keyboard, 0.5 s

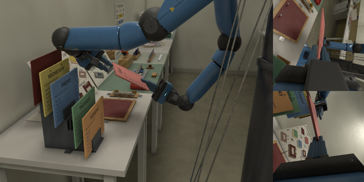R 27 364 1122, -87 -48 -13, 47 -88 8, 4. L -115 274 1051, 57 57 59, 68 -73 5, 16. Base. Camera 533, 0 34 94, 100 0 0

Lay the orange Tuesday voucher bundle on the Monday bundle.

R> a18 f34 w26 e6 l12 x4 L> a10 f22 s76 i1 e6 j20
